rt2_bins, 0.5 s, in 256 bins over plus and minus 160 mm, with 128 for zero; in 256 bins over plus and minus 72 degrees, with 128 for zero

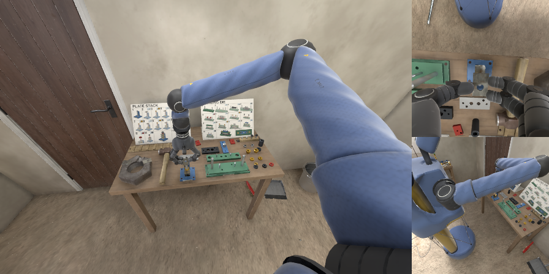R 664 -39 924, 0 2 -100, 12 99 2, 23, tips 0 -24 158, 15 22 160, -15 22 160. Base. Head -14 38. Camera 141 -25 1498, 76 -19 -62, -24 -97 0

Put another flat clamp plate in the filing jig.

0 128 127 112 128 128 128 241 128 128 128 128 128 128 128 128 128 128 128 128 128 128
